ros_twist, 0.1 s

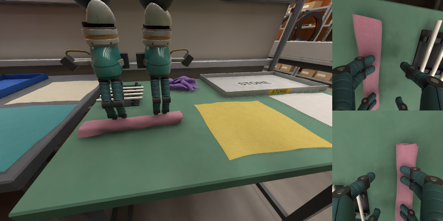R 498 -36 42, 9 0 -100, -99 -5 -9, 49, tips 0 -34 145, 12 32 147, -12 33 146. L 491 69 43, 9 1 -100, 99 6 9, 50, tips 0 34 145, 12 -33 147, -12 -33 147. Base. Head -9 31. Camera 197 -13 201, 84 -13 -52, -15 -99 0

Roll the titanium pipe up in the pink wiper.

right_twist: {linear: {x: 0.000, y: -0.005, z: 0.035}, angular: {x: 0.00, y: 0.00, z: 0.00}}
right_gripper: {position: 0.051}
right_thumb: {thumb_x: 0.000, thumb_y: 0.000, thumb_z: 0.000}
right_index: {index_x: 0.000, index_y: 0.010, index_z: 0.003}
right_middle: {middle_x: 0.000, middle_y: 0.000, middle_z: 0.000}
left_twist: {linear: {x: -0.001, y: -0.001, z: 0.022}, angular: {x: 0.00, y: 0.00, z: 0.00}}
left_gripper: {position: 0.041}
left_thumb: {thumb_x: 0.000, thumb_y: -0.056, thumb_z: 0.000}
left_index: {index_x: 0.000, index_y: 0.062, index_z: -0.001}
left_middle: {middle_x: 0.000, middle_y: 0.063, middle_z: 0.000}
cmd_vel: {linear: {x: 0.000, y: 0.000}, angular: {z: 0.00}}
head: {pan: 0.00, tilt: 0.00}
